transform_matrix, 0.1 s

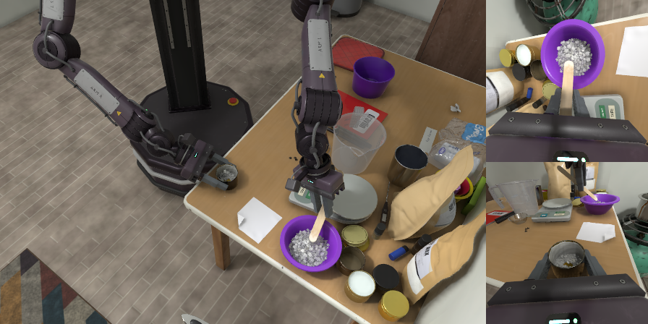R 506 92 26, 42 82 -37, 89 -46 0, 62. L 697 305 104, 31 19 -93, -75 -55 -37, 22. Camera 1148 33 918, -61 10 -79, 16 99 0
right matrix: 0.171 0.890 0.423 0.506 0.334 -0.456 0.825 0.092 0.927 0.001 -0.375 0.026; gripper: 0.062
left matrix: 0.580 -0.752 0.313 0.697 -0.814 -0.548 0.193 0.305 0.027 -0.367 -0.930 0.104; gripper: 0.022

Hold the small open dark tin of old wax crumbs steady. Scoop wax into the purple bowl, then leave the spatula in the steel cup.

right matrix: 0.170 0.890 0.424 0.506 0.334 -0.457 0.825 0.092 0.927 0.001 -0.374 0.026; gripper: 0.056
left matrix: 0.559 -0.772 0.301 0.690 -0.829 -0.527 0.187 0.311 0.015 -0.354 -0.935 0.117; gripper: 0.000
